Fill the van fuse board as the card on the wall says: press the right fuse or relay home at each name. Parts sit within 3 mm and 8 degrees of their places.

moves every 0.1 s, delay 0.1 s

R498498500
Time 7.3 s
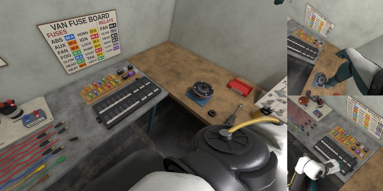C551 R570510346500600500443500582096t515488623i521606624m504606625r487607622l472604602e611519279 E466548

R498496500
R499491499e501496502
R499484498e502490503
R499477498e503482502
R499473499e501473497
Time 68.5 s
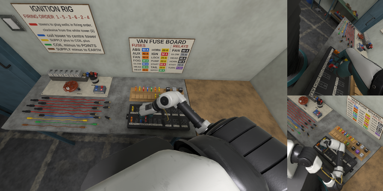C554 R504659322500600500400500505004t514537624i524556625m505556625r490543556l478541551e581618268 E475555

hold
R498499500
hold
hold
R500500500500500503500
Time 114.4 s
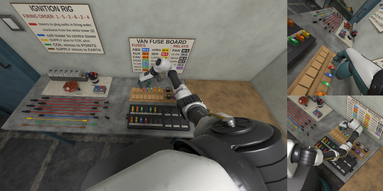C555 R501659385499600500400499503015t515532624i524562626m506562626r490540566l479539560e548605315 E475555

R500508501
hold
hold
hold
hold
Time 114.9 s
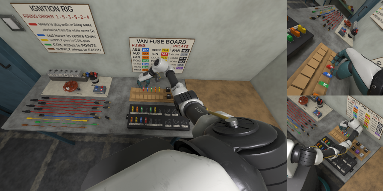C555 R501662387500600500400500503015t515532624i524562626m506562626r490540566l479539560e547605316 E475555

hold
R499498498
R500497497
hold
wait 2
R499504499
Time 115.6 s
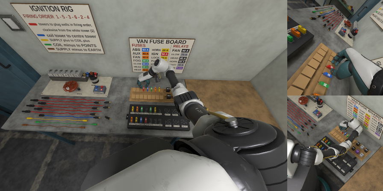C555 R501662386500600500400500503015t515532624i524562626m506562626r490540566l479539560e548605315 E475555

R499509499
R499510498
R500507499500501501500
R500503499
R500500499500500500500
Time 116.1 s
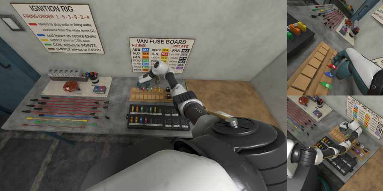C555 R501667387499600500400499504015t515532624i524562626m506562626r490540566l479539560e546605316 E475555

hold
hold
Rt500503501i500494500m500494500
hold
Rt500504500i500493499m500494499
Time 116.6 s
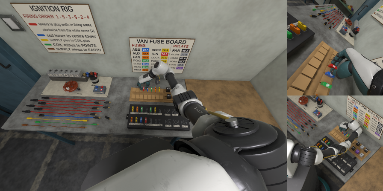C555 R501667387500600500400500504009t515534625i524558626m506557626r490540566l479539560e546605316 E475555

Rt500506500i499493500m500494500
Rt500503499i499498499m500499499
Rt501510497i498496498m500496498r500500499l500500499
Rt502518493i498493496m500493495r500500497l500500497
Rt503521492i498490496m499491495l501500497
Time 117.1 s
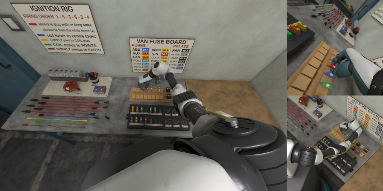C555 R501667387500600500400500504005t515536624i523556626m506556625r490540565l479539558e546605316 E475555

R500496499r500500497
R500489498i498489496m499490496r500500497l501501498
R500480497l500500498
R503468493m500490495r500500497l500500498
R507462486l500500498
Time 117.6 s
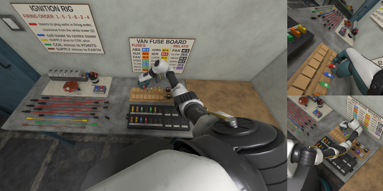C555 R501659386500600500400500504004t515537624i524555626m506555626r490540560l479540555e549606314 E475555

R516472471r500501497l500501498
R523486457
R528496449t502520492r500501498l500501498
R528498448499500501500
R528499448
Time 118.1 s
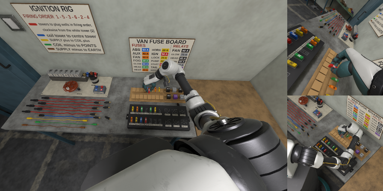C554 R513652366499600501400499504004t515537624i524555626m507555625r490541557l479541552e570612299 E475555

R528499449499501501500r499501499l500501499
R527499451
R524500455
R518506465
R512513477
